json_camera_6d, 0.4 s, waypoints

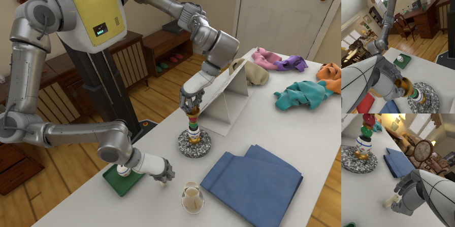R -37 233 657, 14 70 70, 98 1 -20, 29, tips 15 28 134, 25 73 136, 7 73 136, -11 44 71. L 84 -30 672, 13 70 70, 90 -38 22, 22, tips 15 -31 135, 26 -69 135, 7 -69 135, -11 -44 66. Camera 1492, -12 -70 -70
{"right": {"position": [-0.037, 0.233, 0.657], "rotation": [0.142, -0.717, 0.682, 0.980, 0.007, -0.196], "gripper": 0.029, "thumb": [0.015, 0.028, 0.134], "index": [0.025, 0.073, 0.136], "middle": [0.007, 0.073, 0.136], "ring": [-0.011, 0.044, 0.071]}, "left": {"position": [0.084, -0.030, 0.672], "rotation": [-0.417, -0.608, 0.676, 0.900, -0.379, 0.215], "gripper": 0.022, "thumb": [0.015, -0.031, 0.135], "index": [0.026, -0.069, 0.135], "middle": [0.007, -0.069, 0.135], "ring": [-0.011, -0.044, 0.066]}}

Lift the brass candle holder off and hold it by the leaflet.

{"right": {"position": [-0.038, 0.175, 0.600], "rotation": [0.152, -0.716, 0.681, 0.979, 0.012, -0.205], "gripper": 0.035, "thumb": [0.014, 0.024, 0.134], "index": [0.025, 0.078, 0.136], "middle": [0.007, 0.078, 0.136], "ring": [-0.011, 0.044, 0.071]}, "left": {"position": [0.085, -0.030, 0.673], "rotation": [-0.860, -0.281, 0.427, 0.496, -0.661, 0.564], "gripper": 0.007, "thumb": [0.015, -0.043, 0.131], "index": [0.025, -0.065, 0.133], "middle": [0.007, -0.063, 0.133], "ring": [-0.011, -0.046, 0.061]}}
